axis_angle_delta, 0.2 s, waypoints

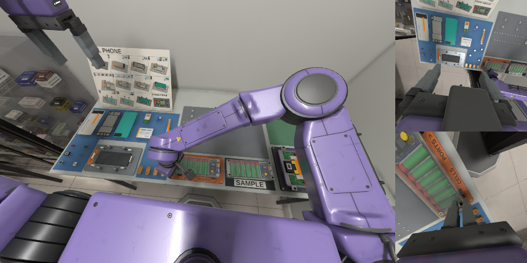R 259 119 847, 0 0 -100, -94 34 0, 12. L 406 346 1198, 0 0 -100, 0 -100 0, 94. Base. Head 7 58. Camera 119 9 1383, 53 7 -85, 12 -99 0

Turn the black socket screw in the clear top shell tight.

right position: 0.0 0.0 0.1; rotation: -0.02 -0.01 1.00 4.4
left position: 0.0 0.0 0.0
base: 0.0 0.0 0.0
